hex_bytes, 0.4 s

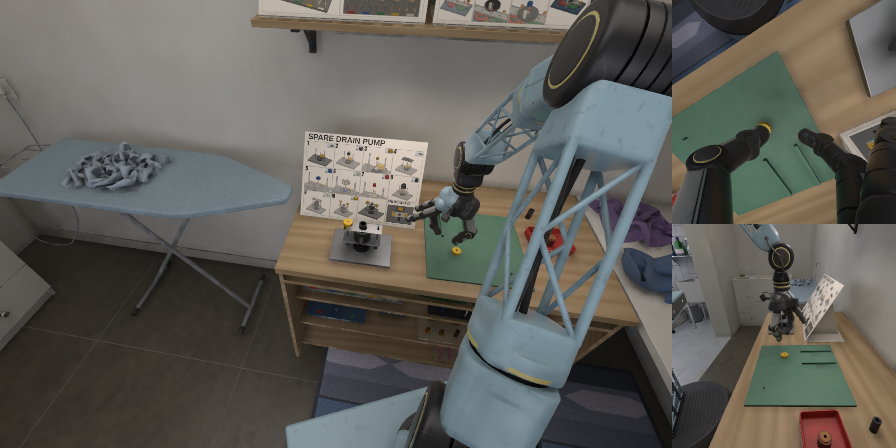R 347 740 687, 0 100 -1, -75 0 66, 38, tips 0 -32 176, 30 123 159, 0 29 178, -30 125 157. Camera 1638, 0 71 70, 100 0 0

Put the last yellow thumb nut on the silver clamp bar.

6E66569237F57F8508C08800800800800800800800800800800800800
